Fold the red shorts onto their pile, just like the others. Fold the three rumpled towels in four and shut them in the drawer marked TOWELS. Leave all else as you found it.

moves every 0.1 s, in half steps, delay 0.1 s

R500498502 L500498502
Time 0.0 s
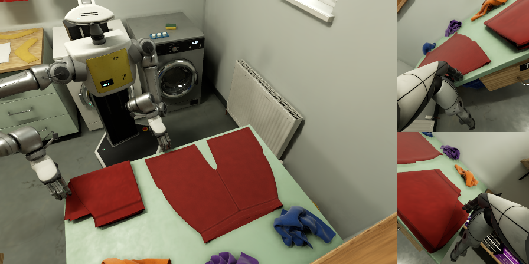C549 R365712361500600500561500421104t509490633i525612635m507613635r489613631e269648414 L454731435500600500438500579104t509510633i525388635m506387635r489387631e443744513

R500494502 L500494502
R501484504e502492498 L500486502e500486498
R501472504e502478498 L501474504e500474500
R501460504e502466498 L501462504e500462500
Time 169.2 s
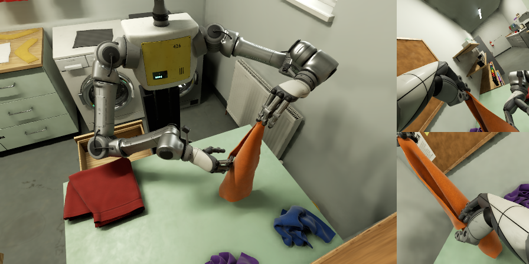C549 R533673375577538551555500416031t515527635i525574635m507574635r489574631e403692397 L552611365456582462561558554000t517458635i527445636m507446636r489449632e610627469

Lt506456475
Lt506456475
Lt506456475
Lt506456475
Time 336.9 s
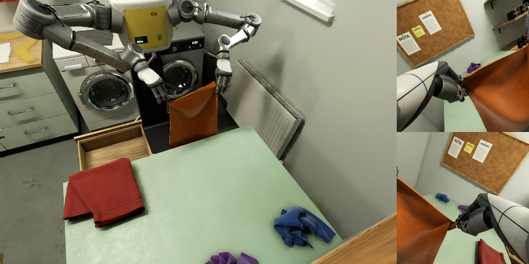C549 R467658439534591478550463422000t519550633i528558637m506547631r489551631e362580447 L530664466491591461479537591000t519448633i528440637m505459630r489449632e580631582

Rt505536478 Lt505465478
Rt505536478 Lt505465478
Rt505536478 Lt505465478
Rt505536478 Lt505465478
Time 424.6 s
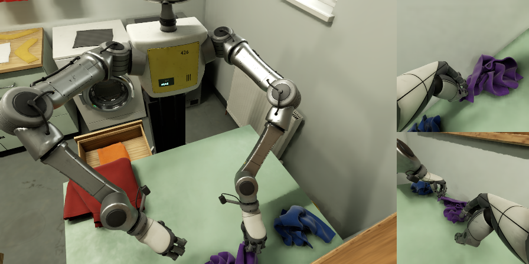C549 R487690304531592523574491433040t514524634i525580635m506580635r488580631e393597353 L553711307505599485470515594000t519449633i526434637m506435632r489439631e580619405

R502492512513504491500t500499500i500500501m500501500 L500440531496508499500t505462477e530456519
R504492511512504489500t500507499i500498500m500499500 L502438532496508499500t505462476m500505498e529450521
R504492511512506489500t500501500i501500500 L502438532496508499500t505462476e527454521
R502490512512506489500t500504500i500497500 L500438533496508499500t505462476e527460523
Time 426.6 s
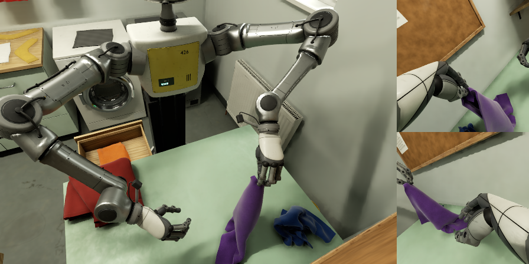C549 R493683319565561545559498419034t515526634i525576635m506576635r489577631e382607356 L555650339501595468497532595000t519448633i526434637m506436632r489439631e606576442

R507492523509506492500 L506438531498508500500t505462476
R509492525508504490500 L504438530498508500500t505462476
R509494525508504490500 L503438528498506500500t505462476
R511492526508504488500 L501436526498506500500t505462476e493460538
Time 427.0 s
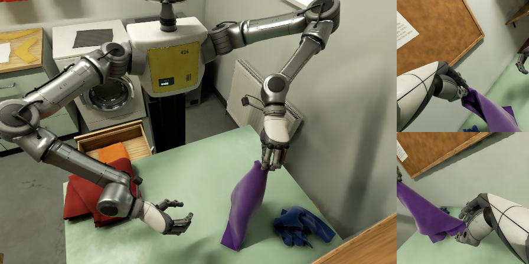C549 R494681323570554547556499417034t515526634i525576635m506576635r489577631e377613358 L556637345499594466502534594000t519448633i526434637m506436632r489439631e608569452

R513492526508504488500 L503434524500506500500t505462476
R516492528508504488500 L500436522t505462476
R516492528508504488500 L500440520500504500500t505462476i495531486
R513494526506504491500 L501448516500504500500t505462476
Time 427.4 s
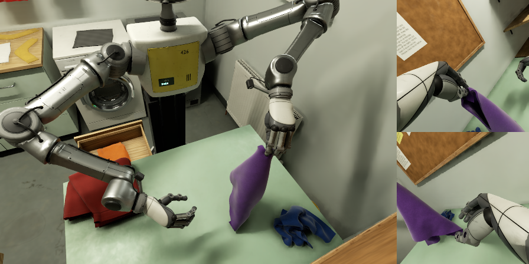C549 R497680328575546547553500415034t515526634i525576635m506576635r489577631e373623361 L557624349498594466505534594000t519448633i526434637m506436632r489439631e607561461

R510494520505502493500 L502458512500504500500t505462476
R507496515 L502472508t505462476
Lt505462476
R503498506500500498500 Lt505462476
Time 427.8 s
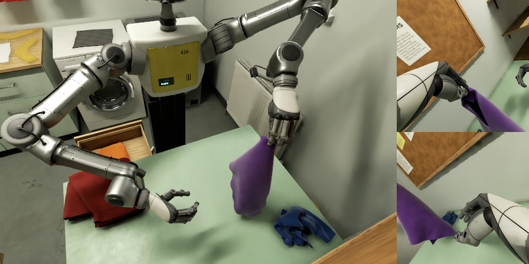C549 R499679331577541548552500415034t515526634i525576635m506576635r489577631e370633364 L557617351497594466507534594000t519448633i526434637m506436632r489439631e606556466

Lt505462476
L499498504t505462476
Lt505462476
R499498504 Lt505462476
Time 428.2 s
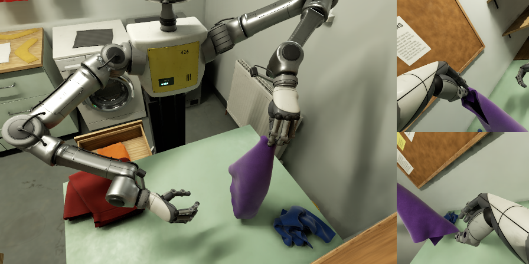C549 R500679331578541548552500415034t515526634i525576635m506576635r489577631e370634364 L557617351497594466507534594000t519448633i526433637m506436632r489439631e605556466

R499498506 Lt505462476
Lt505462476
Lt505462476
Lt505462476
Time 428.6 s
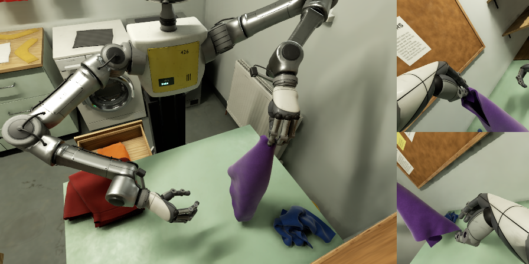C549 R499679331578541548552500415034t515526634i525576635m506576635r489577631e370634364 L557617351497594466507534594000t519448633i526433637m506436632r489439631e605556466

Lt505462476
Lt505462476
Lt505462476
Lt505462476
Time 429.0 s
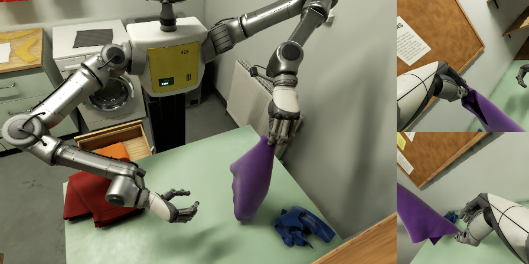C549 R499679331578541548552500415034t515526634i525576635m506576635r489577631e370634364 L557617351497594466507534594000t519448633i526433637m506436632r489439631e605556466

Lt505462476
Lt505462476
Lt505462476
Lt505462476
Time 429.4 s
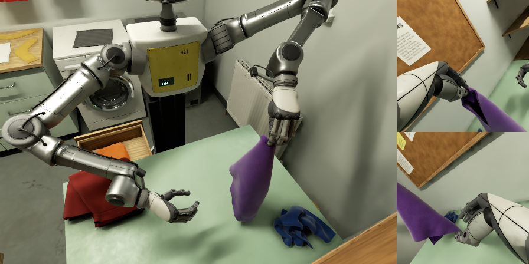C549 R499679331578541548552500415034t515526634i525576635m506576635r489577631e370634364 L557617351497594466507534594000t519448633i526433637m506436632r489439631e605556466

Lt505462476
Lt505462476
Lt505462476
Lt505462476
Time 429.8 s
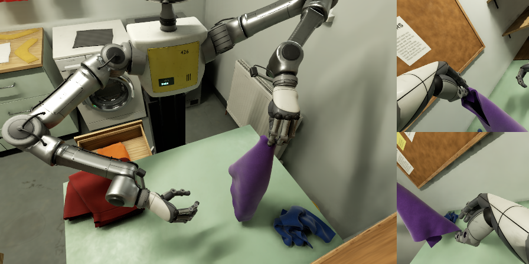C549 R499679331578541548552500415034t515526634i525576635m506576635r489577631e370634364 L557617351497594466507534594000t519448633i526433637m506436632r489439631e605556466

Lt505462476
Lt505462476
Lt505462476
Lt505462476
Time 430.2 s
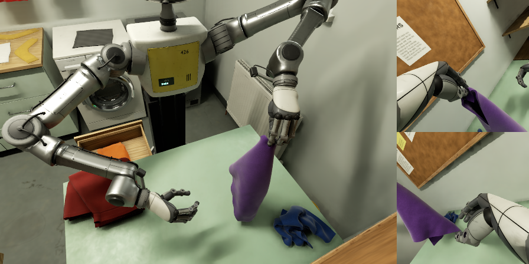C549 R499679331578541548552500415034t515526634i525576635m506576635r489577631e370634364 L557617351497594466507534594000t519448633i526433637m506436632r489439631e605556466

Lt505462476
Lt505462476
Lt505462476
Lt505462476
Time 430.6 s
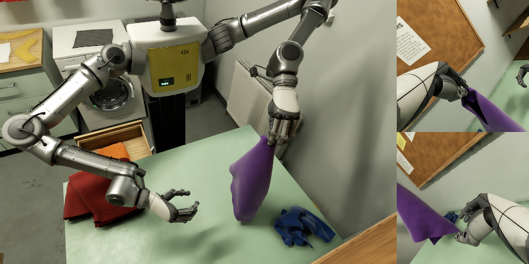C549 R499679331578541548552500415034t515526634i525576635m506576635r489577631e370634364 L557617351497594466507534594000t519448633i526433637m506436632r489439631e605556466

Lt505462476
Lt505462476
Lt505462476
Lt505462476
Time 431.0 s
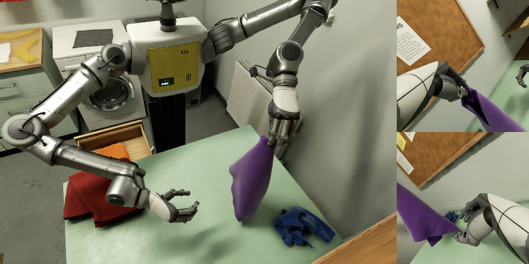C549 R499679331578541548552500415034t515526634i525576635m506576635r489577631e370634364 L557617351497594466507534594000t519448633i526433637m506436632r489439631e605556466

Lt505462476
Lt505462476
Lt505462476
Lt505462476
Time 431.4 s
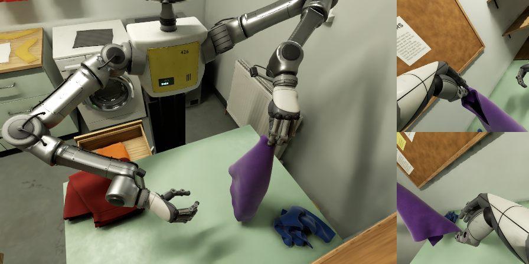C549 R499679331578541548552500415034t515526634i525576635m506576635r489577631e370634364 L557617351497594466507534594000t519448633i526433637m506436632r489439631e605556466

Lt505462476
Lt505462476
Lt505462476
Lt505462476
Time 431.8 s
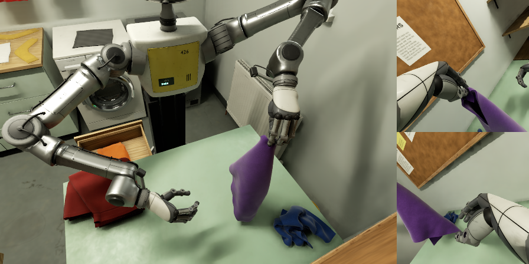C549 R499679331578541548552500415034t515526634i525576635m506576635r489577631e370634364 L557617351497594466507534594000t519448633i526433637m506436632r489439631e605556466

Lt505462476
Lt505462476
Lt505462476
Lt505462476
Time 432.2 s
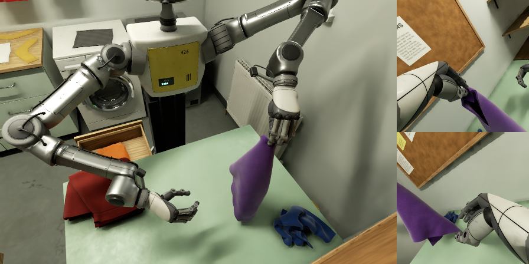C549 R499679331578541548552500415034t515526634i525576635m506576635r489577631e370634364 L557617351497594466507534594000t519448633i526433637m506436632r489439631e605556466

Lt505462476
Lt505462476
Lt505462476
Lt505462476
Lt505462476
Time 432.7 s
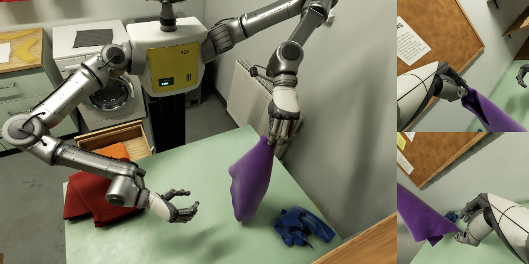C549 R499679331578541548552500415034t515526634i525576635m506576635r489577631e370634364 L557617351497594466507534594000t519448633i526433637m506436632r489439631e605556466

Lt505462476
Lt505462476
Lt505462476
Lt505462476
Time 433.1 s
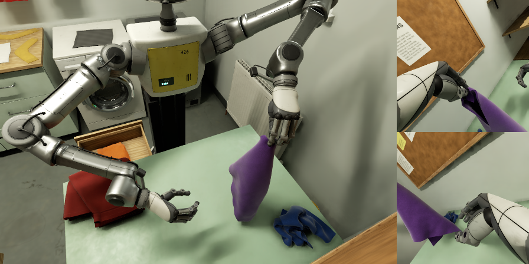C549 R499679331578541548552500415034t515526634i525576635m506576635r489577631e370634364 L557617351497594466507534594000t519448633i526433637m506436632r489439631e605556466

Lt505462476
Lt505462476
Lt505462476
Lt505462476
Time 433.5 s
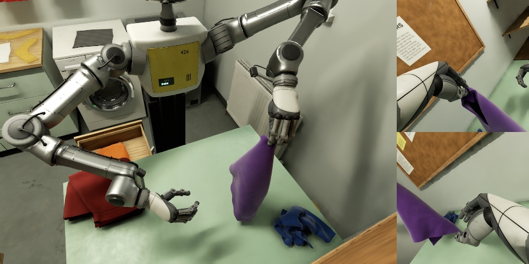C549 R499679331578541548552500415034t515526634i525576635m506576635r489577631e370634364 L557617351497594466507534594000t519448633i526433637m506436632r489439631e605556466

Lt505462476
Lt505462476
Lt505462476
Lt505462476
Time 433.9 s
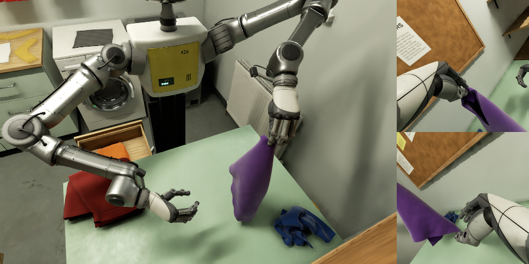C549 R499679331578541548552500415034t515526634i525576635m506576635r489577631e370634364 L557617351497594466507534594000t519448633i526433637m506436632r489439631e605556466

Lt505462476
Lt505462476
Lt505462476
Lt505462476
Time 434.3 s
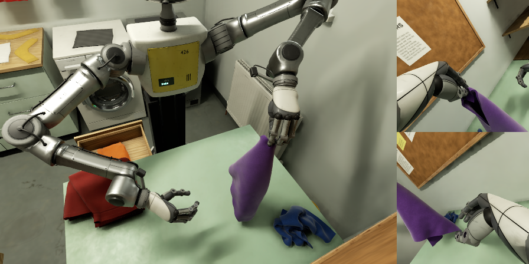C549 R499679331578541548552500415034t515526634i525576635m506576635r489577631e370634364 L557617351497594466507534594000t519448633i526433637m506436632r489439631e605556466

Lt505462476
Lt505462476
Lt505462476
Lt505462476
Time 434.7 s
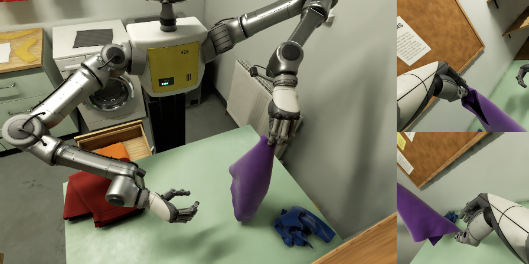C549 R499679331578541548552500415034t515526634i525576635m506576635r489577631e370634364 L557617351497594466507534594000t519448633i526433637m506436632r489439631e605556466

Lt505462476
Lt505462476
Lt505462476
Lt505462476
R502500508500502500500 L500498502500498500500t505462476
R502504512500506500500 L502496502500494500500t505462476
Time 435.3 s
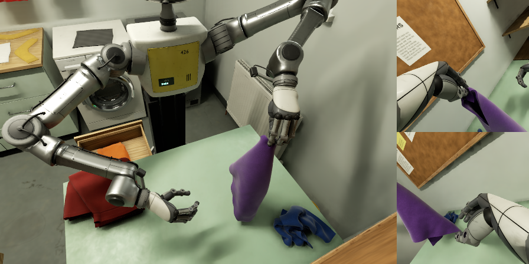C549 R499679331578541548552500415034t515526634i525576635m506576635r489577631e370634364 L557617351497594466507534594000t519448633i526433637m506436632r489439631e605556466

R504510520500508500500 L502494502500488500500t505462476e490490490
R504512522500510500500 L502494502500484498500t505462476
R505514524500514498500 L502496502500480498500t505462476
R505518524500516498500 L504496501500478500500t505462476
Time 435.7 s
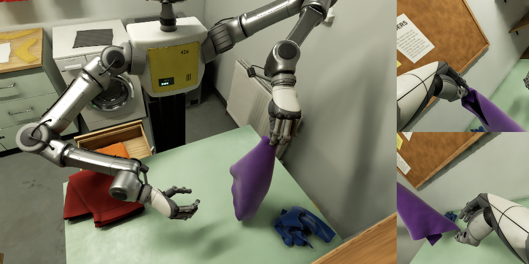C549 R500681334580541543547500412034t515526634i525576635m506576635r489577631e368650371 L558616351501594466498534594000t519448633i526434637m506436632r489439631e604554466

R505522527500518498500 L504496499500476500500t505462476
R508522529500518500500 L504494499500476500500t505462476
R510522529500516500500 L504496499500476500500t505462476
R512520530500516498500 L504496501500476498500t505462476
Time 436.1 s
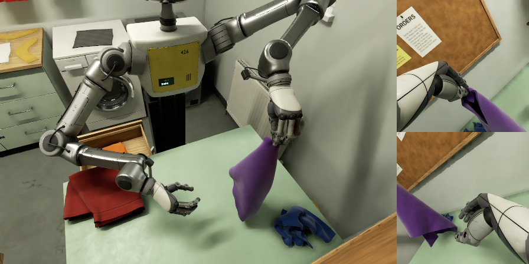C549 R502685339585541533536500407034t515526634i525576635m506576635r489577631e370672384 L559616350506594466483534592000t519448633i526434637m506436632r489439631e601552462

R512522530500516498500 L504498501500476498500t505462476e475482476
R512524530500516500500 L502498502500476500500t505462476
R512524532500518500500 L502496500500478500500t505462476
R512524532500520498500 L502498500500478498500t505462476
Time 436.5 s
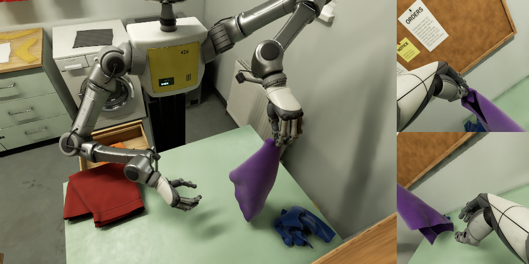C549 R504690344588541523525500403034t515526634i525576635m506576635r489577631e376688397 L560616350511594468467534588000t519448633i526434637m506435633r489439631e597549459

R515528534500522498500 L502498500500476498500t505462476
R517528533500524500500 L502500502500476500500t505462476
R517530535500524500500 L502500500500476500500t505462476
R519530535500522500500 L502500500500476498500t505462476e468484470
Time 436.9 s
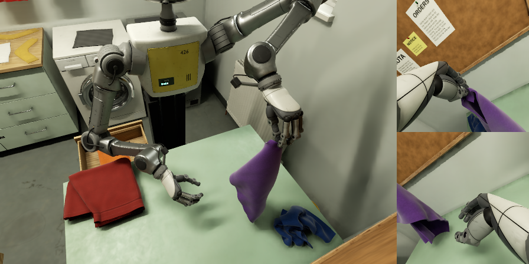C549 R507696350591541508509500400034t515526634i525576635m506576635r489577631e387702415 L561616350516594470453534582000t519448633i526434637m506435633r489439631e592546454

R519530535500522500500 L500500500500476498500t505463476
R519528533500524500500 L500502500500476500500t505463476
R519526533500524500500e572524596 L500502500500478500500t505463477
R521524533500524500500e561514582 L500504502500482498500t505463477
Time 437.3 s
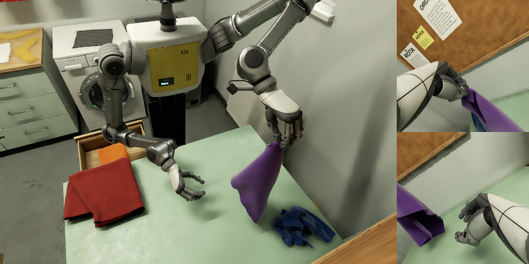C549 R511702356591541493492500400034t515526634i525576635m506576635r489577631e401711435 L561617349521594473440534572000t519448633i526434637m506435633r489439631e587544448

R521524533500522500500e552508565 L498506502500486498500t505463477
R520520529500520500500e546506556 L498512502502490500500t505463477
R517516523500518498500e537502542 L498512500502494500500t505463477
R514510518500514498500e526500530 L498512500t505463477
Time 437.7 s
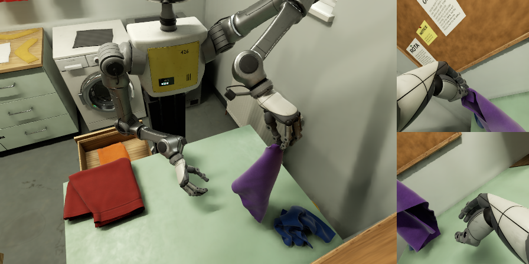C549 R515707361589541479476500403034t515526634i525576635m506576635r489577631e412713451 L562619349524594476434534567000t519448633i526434637m506435633r489439631e583543444

R509508513500508500500e518500517 L498506502500498500500t505463477
L496502503t505463477
L496498503t505463477
Lt505463477
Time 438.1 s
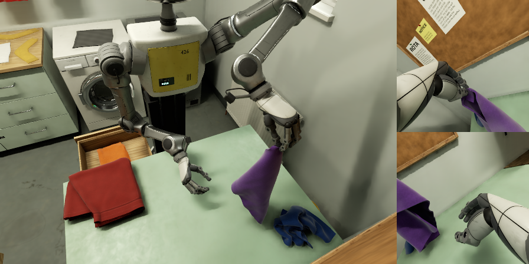C549 R516709363587541474471500404034t515526634i525576635m506576635r489577631e416713455 L562620349524594476433534566000t519448633i526434637m506435633r489439631e582543443

Lt505463477
Lt505463477
Lt505463477
R496498499 L496496503t505463477
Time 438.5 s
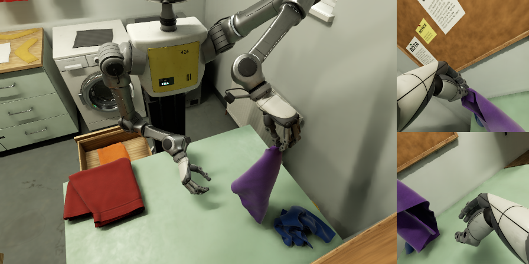C549 R516709363587541474472500404034t515526634i525576635m506576635r489577631e416713455 L562620349524594476433534566000t519448633i526434637m506435633r489439631e582543443

Lt505463477
L496498501t505463477
R498500500 Lt505463477
Lt505463477
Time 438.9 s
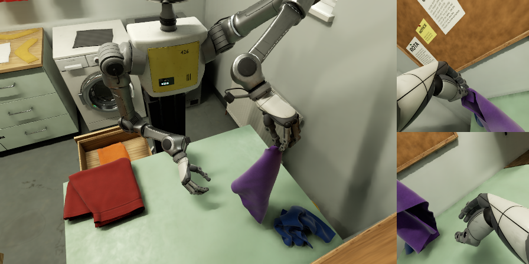C549 R516709362587541474472500404034t515526634i525576635m506576635r489577631e416713455 L562620349524594476433534566000t519448633i526434637m506435633r489439631e582543443

Lt505463477
Lt505463477
Lt505463477
Lt505463477
Lt505463477
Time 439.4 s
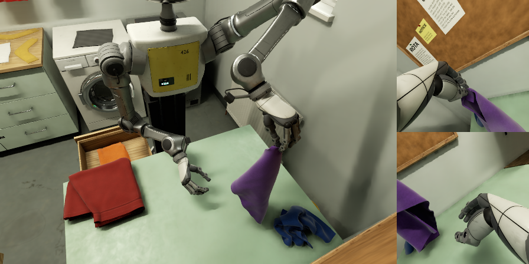C549 R516709362587541474472500404034t515526634i525576635m506576635r489577631e416713455 L562620349524594476433534566000t519448633i526434637m506435633r489439631e582543443

Lt505463477
Lt505463477
Lt505463477
Lt505463477
Lt505463477
Lt505463477
Lt505463477
